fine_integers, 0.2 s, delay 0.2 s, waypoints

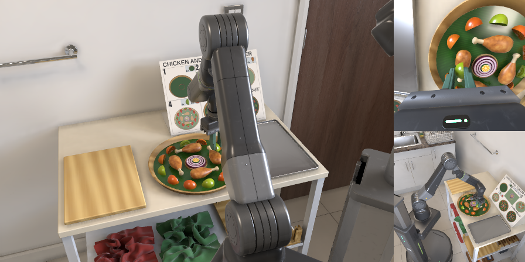R 371 -432 68, 0 0 -100, 46 89 0, 20. Base. Camera -109 560 866, 41 -72 -56, -87 -49 -1
37123,-43157,6827,7428,30515,-20,2029,0,0,0

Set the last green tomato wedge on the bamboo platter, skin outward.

34074,-46573,4928,10695,29543,-100,1726,107,26,-1
